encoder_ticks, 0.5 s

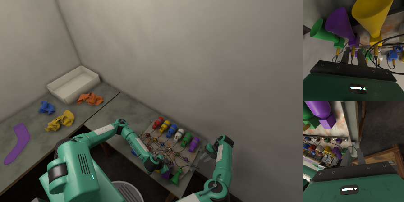R joints 96 28 -125 48 -45 96 -1, 682 -310 105, -48 21 -85, 15 -94 -32, 22. L joints 61 6 -88 109 19 -85 72, 509 -155 67, 63 -30 -71, 45 89 1, 24. Torso joints 624. Base. Camera 154 -285 1145, 48 44 -76, 69 -73 1
3143,2363,630,2596,1538,3145,2034,22,2741,2122,1048,3287,2267,1085,2870,24,624,0,0,2048

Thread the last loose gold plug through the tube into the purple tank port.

3142,2363,630,2596,1538,3145,2033,22,2890,2141,1131,3390,2534,962,2670,24,625,0,0,2048
